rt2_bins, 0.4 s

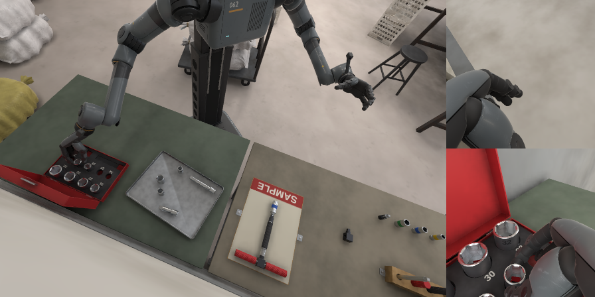R 209 -786 37, 54 -18 -83, -45 -88 -10, 12, tips 17 26 123, 25 64 125, 6 45 64, -14 43 56. L 559 232 342, 27 -95 17, -93 -31 -20, 96, tips 17 13 122, 29 -106 123, 6 -107 125, -18 -107 121. Base. Camera 767 -516 854, -37 32 -87, 49 87 11

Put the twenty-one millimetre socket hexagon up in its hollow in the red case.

0 128 128 126 128 128 128 227 126 118 130 129 137 131 128 128 128 128 128 128 128 128 128 128 128 128 0 128 128 128 128 128 128 128 128 128 128 128 128 128 128 128
